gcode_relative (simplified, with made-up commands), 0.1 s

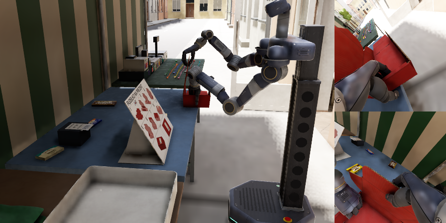R 558 -245 1056, 4 26 -96, 96 25 11, 0, tips 15 41 124, 22 54 125, 5 52 124, -12 49 122, -28 50 109. L 486 -135 839, 0 0 -100, -7 100 0, 36, tips 16 -16 125, 21 -66 125, 4 -67 125, -12 -67 121, -28 -90 109. Base. Camera 318 1761 1398, 18 -93 -31, -98 -18 -1

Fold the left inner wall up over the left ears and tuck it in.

T2 G91 G1 X0.0 Y0.0 Z0.0 A0.0 B0.0 C0.0 S8.3
T2 M100 (thumb) -0.5 -1.7 -0.5
T2 M100 (index) 0.1 1.6 -0.1
T2 M100 (middle) 0.0 1.0 -0.2
